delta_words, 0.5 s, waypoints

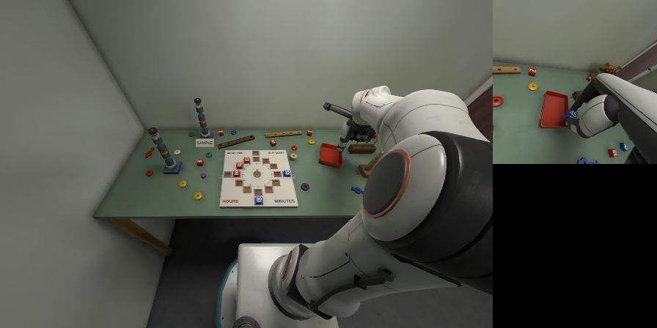R 419 496 521, 1 100 0, 69 -1 73, 8, tips 21 46 177, 22 88 178, 10 64 90, -15 61 80, -31 59 72. Base. Head 0 50. Camera 1410, 0 77 64, 100 0 0

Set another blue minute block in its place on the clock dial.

R left 194 down 9 near 28 ccw 16 tipleft 1 close 8t501515496i502485496m500500500r500500500l501499501 B500500500 E501500
